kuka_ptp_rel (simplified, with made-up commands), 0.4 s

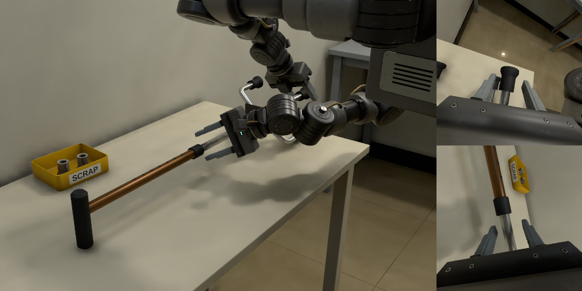R joints 33 -10 -82 79 32 -52 -52, 516 224 78, 75 47 -47, 49 8 87, 53. L joints 89 8 -113 93 -28 8 100, 475 -104 132, -11 -63 -77, -95 -15 26, 56. Torso joints 761. Base. Camera -341 1004 607, 66 -63 -42, -69 -72 0

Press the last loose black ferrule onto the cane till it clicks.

R: PTP_REL {A1 0.01, A2 0.04, A3 -0.12, A4 0.17, A5 0.20, A6 -0.09, A7 -0.09}
R: GRIP(56.4)
L: PTP_REL {A1 0.98, A2 0.31, A3 0.64, A4 0.52, A5 -0.66, A6 0.48, A7 0.62}
